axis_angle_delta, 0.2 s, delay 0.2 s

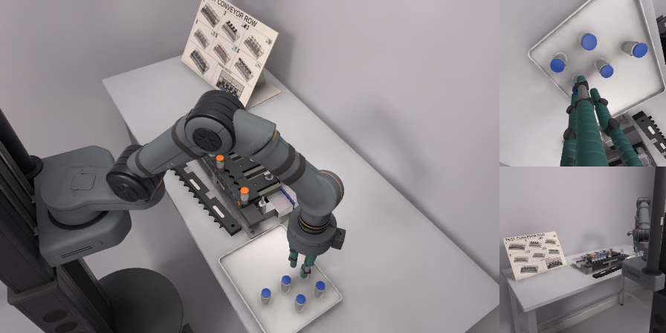R 513 -316 878, 0 0 -100, -95 -31 0, 26. Base. Camera 209 -660 1746, 27 60 -75, 92 -40 1

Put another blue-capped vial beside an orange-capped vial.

position: -0.6 3.2 6.1; gripper: 2.3
base: 0.0 0.0 0.0
